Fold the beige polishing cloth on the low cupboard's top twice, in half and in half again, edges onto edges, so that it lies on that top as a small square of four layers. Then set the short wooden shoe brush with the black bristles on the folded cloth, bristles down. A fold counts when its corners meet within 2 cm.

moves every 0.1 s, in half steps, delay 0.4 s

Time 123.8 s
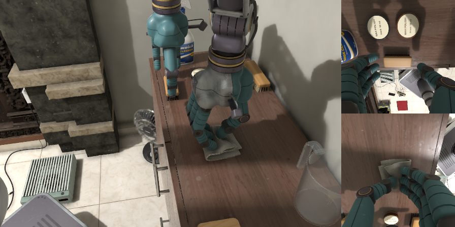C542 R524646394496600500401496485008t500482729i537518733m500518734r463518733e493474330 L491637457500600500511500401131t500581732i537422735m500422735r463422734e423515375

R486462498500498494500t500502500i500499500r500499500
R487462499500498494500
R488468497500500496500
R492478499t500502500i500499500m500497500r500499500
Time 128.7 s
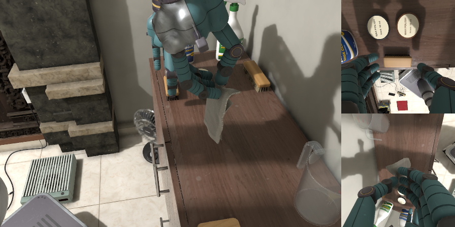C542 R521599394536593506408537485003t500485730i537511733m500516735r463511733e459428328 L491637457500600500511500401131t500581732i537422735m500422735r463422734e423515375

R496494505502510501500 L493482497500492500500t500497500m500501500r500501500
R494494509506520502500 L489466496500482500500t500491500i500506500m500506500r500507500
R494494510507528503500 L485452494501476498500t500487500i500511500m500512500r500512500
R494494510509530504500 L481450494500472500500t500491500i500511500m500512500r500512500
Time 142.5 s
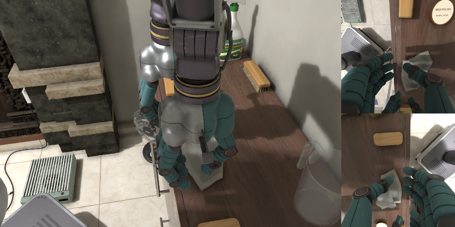C542 R506636356500600500401500488030t500469732i537528734m500528734r463528735e481453303 L494632402499600501599501514030t500531732i537472735m500472735r463472734e415489345

hold
hold
R506506502501494498500 L502506501500500496500t500495500i500504500m500505500r500504500
R513514505501488498500 L506516500500500494500i500505500r500505500
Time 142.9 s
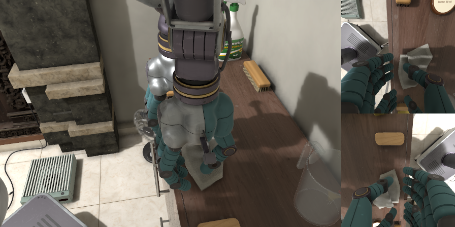C542 R506636356500600500401500484030t500469732i537528734m500528734r463528735e481453302 L498635396500600501599500516030t500531732i537472735m500472735r463472734e415491345

R519518507499486497500 L507522499501500492500t500495500i500505500m500505500
R519518507499486497500 L508522497501500492500t500495500i500505500m500505500r500505500
R517516507501486498500 L505518498501500492500t500495500i500505500m500505500r500505500
R514516508501486498500 L504514500500500494500t500495500i500505500m500505500r500505500
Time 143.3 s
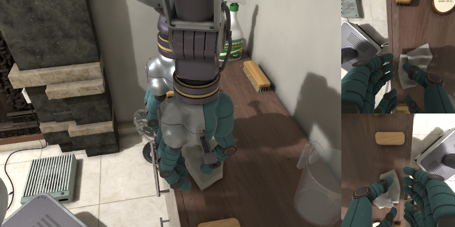C542 R507637356500600500402500483030t500469732i537528734m500528734r463528735e482454303 L498636396501600500599499516029t500530732i537473735m500473735r463473734e416490345

R509514506501490496500 L502510501t500495500i500505500m500505500r500505500
R506512502 L502510501t500495500i500505500m500505500r500505500
R500510500 L500510500t500495500i500505500m500506500r500505500
R498510499 L500510500t500495500i500505500m500506500r500505500
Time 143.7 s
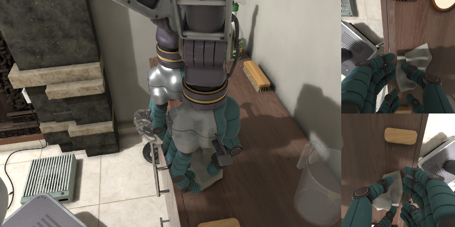C542 R511641358501600500404501472030t500469732i537528734m500528734r463528735e485459303 L500642395506600501599494516015t500523732i537480735m500480735r463479735e416492345

R498510499 L500510500t500495500i500505500m500506500r500505500
R497510501 L500508500t500495500i500505500m500506500r500505500
R497506501 L500504500t500495500i500505500m500506500r500505500
Lt500494500i500505500m500506499r500505500
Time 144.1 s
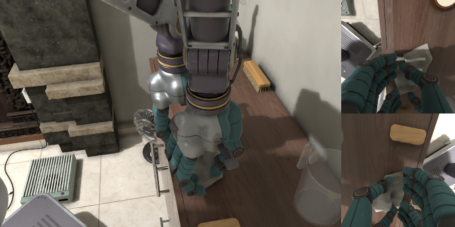C542 R513645359502600500405502468030t500469732i537528734m500528734r463528735e487462304 L501644395507600501599493516005t500518732i537485735m500485735r463485735e417494346

Lt500497499i500501500m500504498r500501500
Lt500493497i500502499m500507497r500502499
Lt500491496i500503499m500508497r500503499
L500498500t500496497i500498499m500503497r500498499
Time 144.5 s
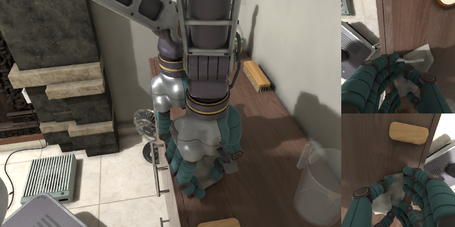C542 R513648359502600500405502468030t500469732i537528734m500528734r463528735e488464306 L502647396507600501599493516000t500514733i537491735m500490736r463491735e417496347

L504498501t500506498i500489500m500494498r500489500
L506498500t500512500i500483501m500489499r500483501
L506496500t500512500i500485501m500488499r500486501
L506496500m500490500r500491501
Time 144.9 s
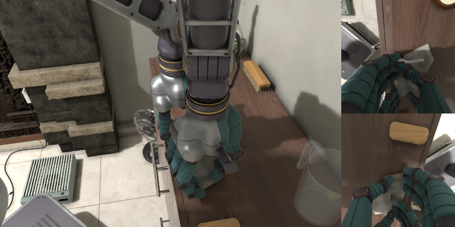C542 R513648359502600501405502468030t500469732i537528734m500528734r463528735e488464306 L502647396507600501599493516000t500513733i537495734m500490736r463494734e417496347

L504498501i500497500m500493500r500494501
L502498501t500502500m500497500
Lt500502500
Lt500501500m500500501
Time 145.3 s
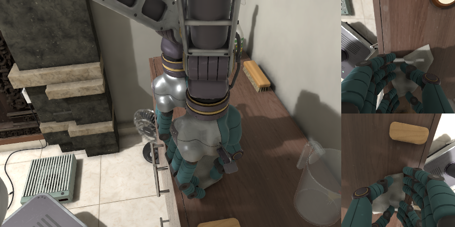C542 R513648359502600501405502468030t500469732i537528734m500528734r463528735e488464306 L504647396507600501599493516016t500523732i537479735m500479734r463480734e418497347

Lr500498500
hold
Lm500501500
hold
R496498499 L498500499500500504500m500501500r500499501
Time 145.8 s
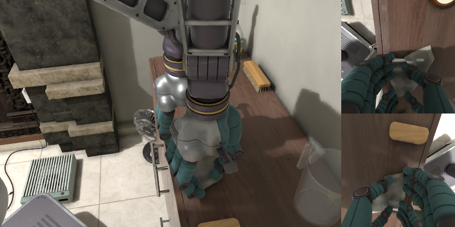C542 R513648359502600501405502468030t500469732i537528734m500528734r463528735e488464306 L505647396507600501599493516022t500526732i537477735m500475735r463476734e418498348

R496500499499498502500 L500500500499500508500m500501500
R498504499 L502502501498500510500r500500501
R500504500 L499502502498500510500m500501500
R498502499 L497502501500500506500
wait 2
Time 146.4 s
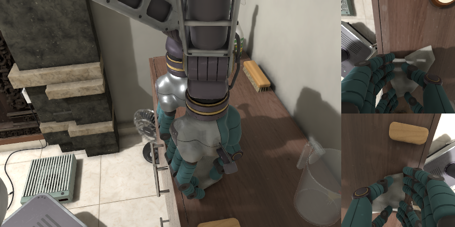C542 R513648359502600500406502467031t500469732i537528734m500528734r463528735e489465305 L505647396504600500599496516021t500526732i537477735m500476735r463476735e419501349

Rt500502500i500498500m500498500r500498500 Lt500498501i500503500m500503500r500503500
Rt500504500i500495500m500495500r500496500 L497500501t500496501i500505500m500505500r500506500
Li500505500m500505500
R496500499t500504500i500495500m500495500r500496500 Lt500494500i500505500m500505500r500506500
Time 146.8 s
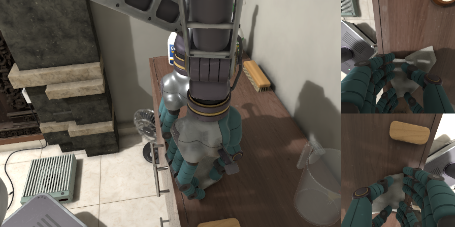C542 R513649359501600501406501467030t500470732i537528734m500528734r463528734e489466305 L505648396499600500599501516020t500526731i537477735m500477734r463476735e420504352

Rt500504500i500495500m500495500r500496500 Lt500494500i500505500m500505500r500506500
Rt500504500i500495500m500495500 Lt500494500i500505500m500505500r500506500
Rt500504500i500495500m500495500r500496500 Lt500494500i500505500m500505500r500506500
Rt500504500i500495500m500495500 Lt500494500i500505500m500505500r500506500
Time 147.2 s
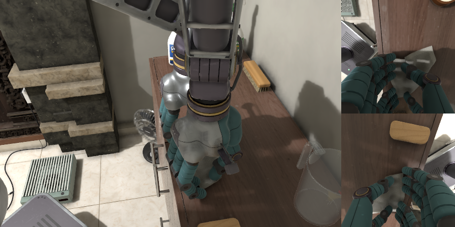C542 R513649359501600501406501467025t500472731i537525734m500525734r463525734e489466305 L505647396499600500599501516015t500524732i537481735m500480735r463480735e420504352

Rt500504501i500495500m500495500r500497501 Lt500494500i500505500m500506500r500506500
Rt500504501i500495500m500495500r500497501 L496500500t500494500i500505500m500506500r500506500
Rt500504500i500495500m500495500r500496500 Lt500499499i500505500m500507499
R496500499t500505500i500495500m500495500r500495500 Lt500495498i500502499m500505498r500502499
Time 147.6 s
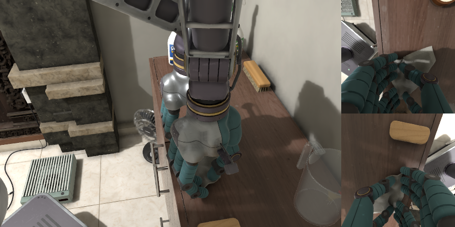C542 R513649359501600501406502467014t500476731i537518734m500519735r463520734e489465305 L505647396499600500599501516002t500517732i537487735m500486735r463488735e420504352

Rt500506500i500495500m500495500r500495500 Lt500491496i500503498m500507497r500503498
Rt500501500i500495500m500494500r500496500 L496500500t500488495i500503498m500508496r500504497
Rt500500499i500495500m500498499r500495500 Li500503499
Rr500495500 Lt500490496r500503499
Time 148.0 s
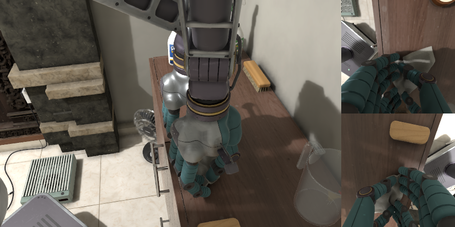C542 R513649359502600501406502467006t500479732i537513735m500514735r463517735e489465305 L505647396499600500599501516000t500514733i537492735m500488736r463494735e420504351

Rr500495500
Rm500498499r500501500 L496500499
Rt500505498i500498499m500496498r500500499
Rt500508497i500497498m500494498r500499499
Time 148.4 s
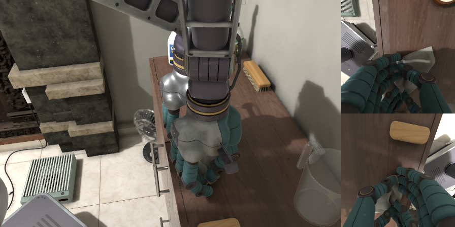C542 R513649359502600501406502467003t500480733i537506735m500511736r463511734e489465306 L505647396499600500599501516000t500511731i537496733m500488736r463498732e420504351

Rt500510497i500496498m500493498r500497499 L496502500
hold
Rt500509497 L496500500
hold
hold
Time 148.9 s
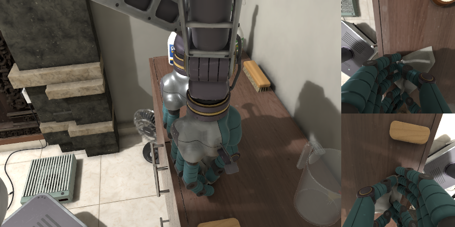C542 R513649359502600501406502467003t500480732i537504734m500511735r463508734e489465306 L505647396499600500599501516000t500510731i537497733m500488736r463499732e420504351

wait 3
L500500500t500494497i500497500m500507497r500497501
L502500501t500506499i500487501m500497498r500486502
L504500501t500519501i500476502m500486499r500475502
L504500501t500523501i500476502m500485499r500475501
L504498501500500500500t500522501m500483500r500478501
L502498501t500518501m500487500r500484501
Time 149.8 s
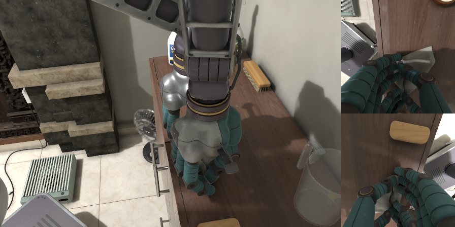C542 R513649359502600501406502467002t500482732i537501733m500512735r463505733e489465306 L505647396499600500599501516000t500510731i537497733m500487736r463499732e420504352

L504498501t500513501m500490500r500489501
L504498501t500509501m500499500
L504500501t500500501i500502499r500501500
L504500501t500492499i500504499m500505500r500506499
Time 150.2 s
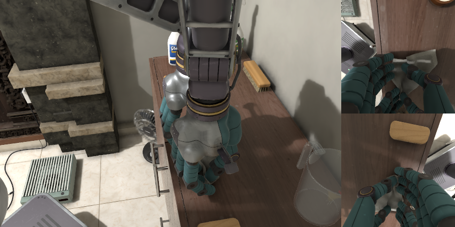C542 R513649359502600501406502467002t500482732i537501733m500512735r463505733e489465306 L507648396498600500599502516027t500528731i537472735m500473734r463473734e420506353

L504498501t500500501i500499500m500501501r500502500
L502498501t500501500i500499500m500499500
Lt500498500i500502500m500501500r500501500
Lt500499501i500499500r500502500
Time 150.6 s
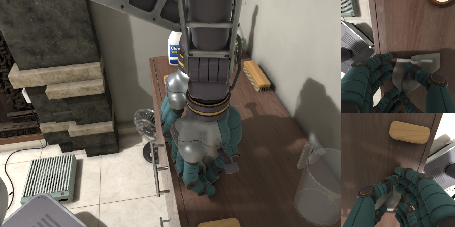C542 R513649359502600501406502467002t500482732i537501733m500512735r463505733e489465306 L508648397498600500599502516043t500538731i537470735m500466734r463463735e420507354

Lt500499500i500501500m500501500r500501500
Lt500496499i500502499m500503499r500503499
Lt500493498i500505499m500505499r500504499
Lt500493498r500504499
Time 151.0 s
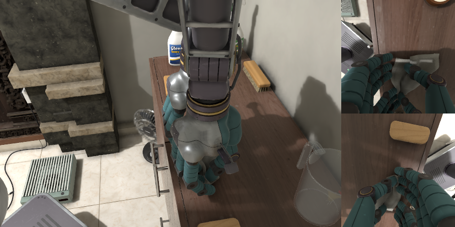C542 R513649359502600500406502467002t500482732i537501733m500512735r463505733e489465306 L509648397499600500599501516039t500534731i537471734m500468734r463466734e421507354

L498498499r500503500
Lt500498500
Lt500501501
hold
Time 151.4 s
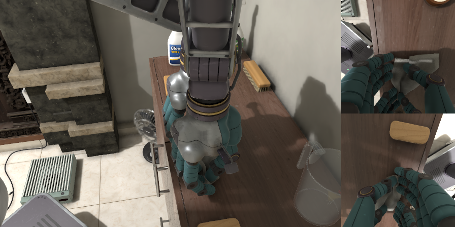C542 R513649359502600500406502467002t500482732i537501733m500512735r463505733e489465306 L509648397499600500599501516029t500530730i537474733m500472734r463470734e421507354

L496498499499500502500t500503502i500499501m500500501r500499501
L498500499499500504500m500499501
L500502500499500504500
Li500501500r500501500
Lm500501500
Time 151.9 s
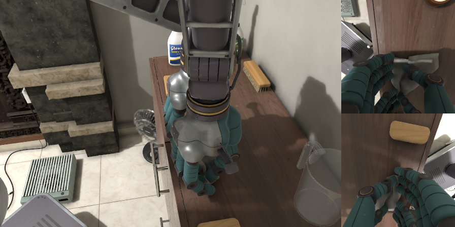C542 R513649359502600501406502467002t500482732i537501733m500512735r463505733e489465306 L509648397498600500599502516026t500528730i537476733m500474733r463472734e421508354

hold
L496500500
hold
hold
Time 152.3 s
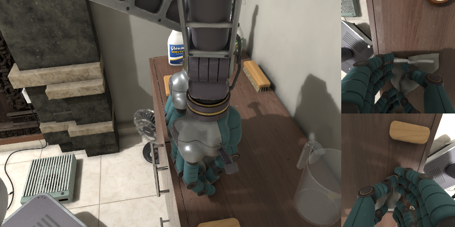C542 R513649359502600500406502467002t500482732i537501733m500512735r463505733e489465306 L509648397497600499599503516026t500527730i537475734m500473734r463471735e421509356

Lt500502501
Lt500499500i500502500m500502500r500502500
Lt500497499i500503499m500503499r500504499
Lt500495499i500504499m500504499r500504499
Lt500495499i500504499r500503499
Lm500503499r500502499
Lt500497500i500502500r500502500
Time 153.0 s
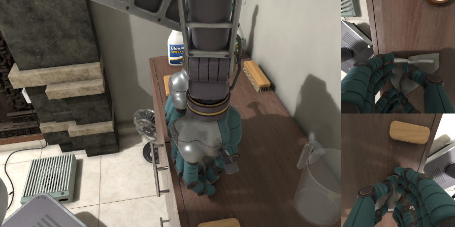C542 R513649359502600501406502467002t500482732i537501733m500512735r463505733e489465306 L509648397497600499599503516024t500527730i537476734m500474734r463472734e421509356

L496500499i500502500m500502500r500502500
Lt500498500m500502500r500502500
Lt500498500i500502500m500502500r500502500
Lt500498500m500502500r500502500
Lt500498500i500502500r500502500
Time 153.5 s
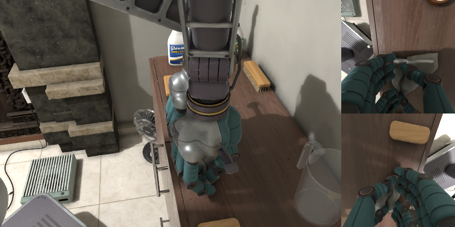C542 R513649359502600500406502467002t500482732i537501733m500512735r463505733e489465306 L509648397497600499599503516015t500522729i537481733m500478733r463476733e421509356

L496502500t500498500m500502500r500502500
Lt500498500i500502500
Lt500498500m500502500r500502500
Li500502500
Lt500498500m500502500r500502500
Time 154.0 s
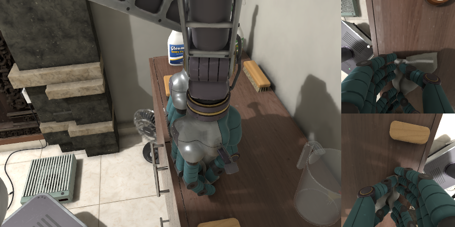C542 R513649359502600500406502467002t500482732i537501733m500512735r463505733e489465306 L510648397497600499599503516009t500519729i537484733m500481733r463479733e421510356

L494500498
R496498499 L494496498i500501500m500502500r500502500
R496494499498502499500 L494492500i500501500
R498490499498504499500 L494488500t500498500i500502500
R498486499 L496486499501500498500m500502500r500501500
R501480503500506500500 L498480499
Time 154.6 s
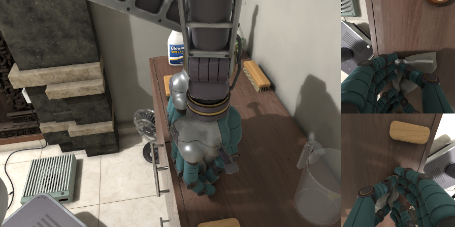C542 R513649359502600500406502467002t500482732i537501733m500512735r463505733e489465306 L510648397497600499599503516004t500516729i537486733m500484733r463482733e421510356

R503474503500510500500 L497476501501500498500t500497500i500501500r500502500
R506466507500512500500 L498468506501500496500i500501500m500503499
R509460510500514500500 L501460507t500497499i500502500
R511460511500516500500 L502454505501500498500t500497499m500504499r500502500
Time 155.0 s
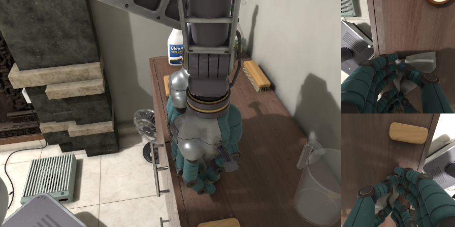C542 R513647359502600500405502469002t500482732i537501733m500512736r463505733e488464306 L509646397497600499599503516003t500516729i537488733m500484734r463484733e421508355

R509466510500514500500 L500460504501500498500
R504478506500508500500 L499474502t500496499i500501500
Li500501500m500505499
hold
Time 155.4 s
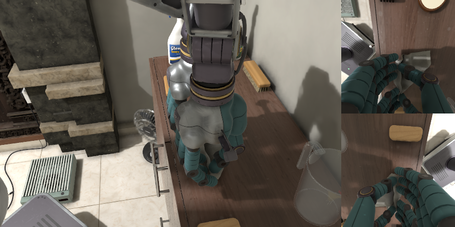C542 R515640361502600500402502479002t500482732i537501733m500512736r463505733e486460306 L510640398500600500599500516003t500515730i537489733m500484734r463485733e420502354

Li500501500r500501500
Lt500495498i500501500
R498494499 L497494501501500498500
R500480504501502496500 L500482504502500494500i500501500
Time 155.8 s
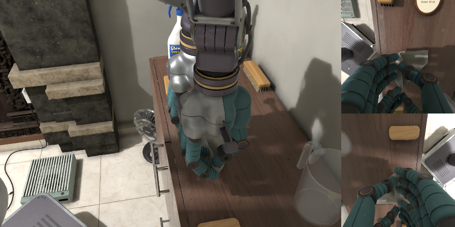C542 R517637362502600500401501484002t500482732i537501733m500512736r463505733e484458305 L510636398500600500599500516002t500515730i537490733m500484734r463487733e419499354

R506464511503502493500 L506464511501500492500m500506498
R508452516503500488500 L511450515503500488500
R510448517503500488500 L510448517503500488500
R510448517502500490500 L511450515503500488500e493474495
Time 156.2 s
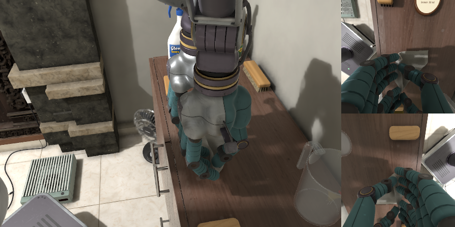C542 R517636362502600500401502484002t500482732i537501733m500512736r463505733e484458305 L511636399501600501599499516002t500515730i537491733m500484734r463487733e419499354

R513450516502500490500 L513448516503500488500e493476495
R512450518503500488500 L515448517503500488500
R512450518503500488500 L514450519503500488500r500501500
R514450519502500486500 L514450519503500486500
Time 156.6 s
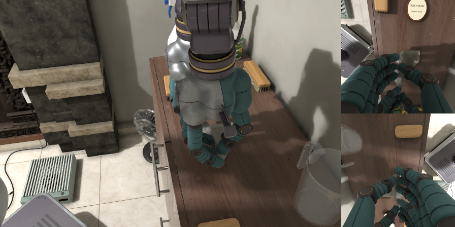C542 R519628365509600502402509485002t500482732i537501733m500512736r463505733e479450307 L513628401508600502598491516002t500515730i537492733m500484734r463487733e417490352

R517452518502500486500 L517452518504500484500
R515454517502500486500 L517452518502500484500
R518452520502500484500e483482504 L519452518502500484500
R518454520502500484500 L519454518504500484500
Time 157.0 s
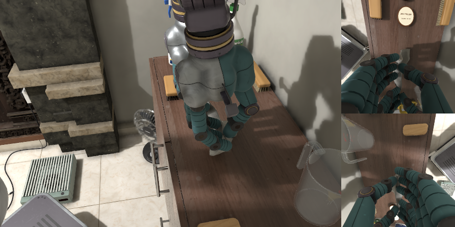C542 R523618369517598504403517485002t500482732i537501733m500512736r463505733e473442308 L517617405517598503597482515002t500515730i537492733m500485734r463488733e415482352

R519454518502500484500 L519454516504500484500
R517458518502500484500 L517458516502500486500
R516462515503500486500 L515460517502500486500
R507474509501500492500 L506474511
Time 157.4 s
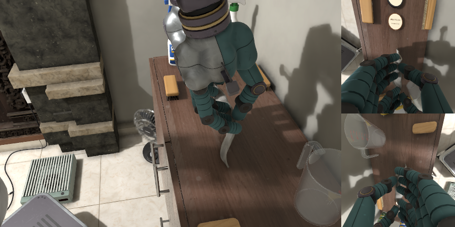C542 R528607373530595505406530485002t500482732i537501733m500512736r463505733e468436310 L523606410530595505594469515002t500515730i537492733m500485734r463488733e411473353

Le501506496
R498496499501500498500
hold
hold
